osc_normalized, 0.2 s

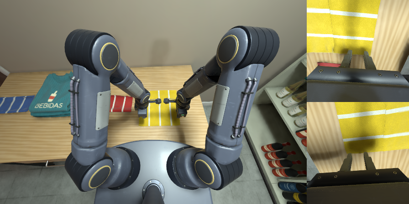R 361 -154 879, 0 0 -100, 100 0 0, 33. L 360 58 879, 0 0 -100, -100 0 0, 33. Base. Head 0 60. Camera 39 0 1592, 49 0 -87, 0 -100 0

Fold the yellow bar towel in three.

[-0.004, -0.002, 0.001, 0.000, 0.000, 0.000, 0.40, -0.004, -0.002, 0.002, 0.001, -0.004, 0.000, 0.40, -0.188, -0.020, 0.001, 0.000, 0.000]
